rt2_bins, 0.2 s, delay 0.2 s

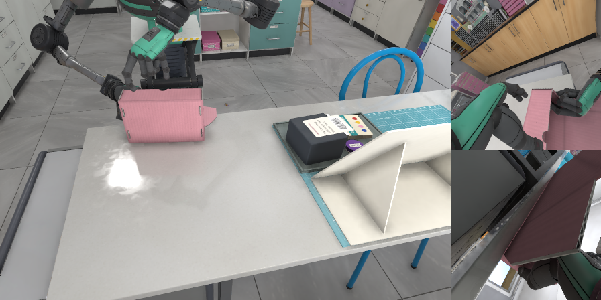R 553 -137 821, 98 -17 12, 17 98 1, 3, tips 15 37 123, 23 55 125, 7 55 125, -10 42 56, -22 41 51. L 565 -61 933, 0 -4 -100, -49 87 -3, 86, tips 16 4 124, 24 -96 125, 6 -96 125, -10 -40 66, -21 -39 60. Base. Camera 1272 -10 1284, -74 16 -65, 20 98 2

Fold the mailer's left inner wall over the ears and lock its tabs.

0 133 126 129 127 128 130 255 128 128 128 128 128 128 128 128 128 128 128 128 128 128 128 130 110 126 130 129 198 30 128 128 128 128 128 128 128 128 128 128 128 128 128 128 128 128 128 128
